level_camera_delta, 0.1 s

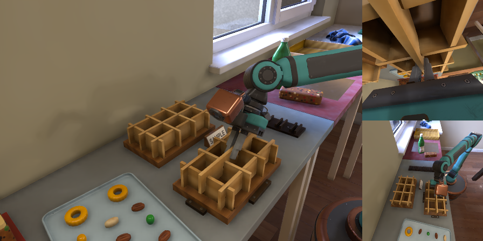R 118 445 581, -40 80 -44, 74 0 -67, 8. Camera 1488, -2 50 87, 100 4 0

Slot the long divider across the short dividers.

R500508500500500500492
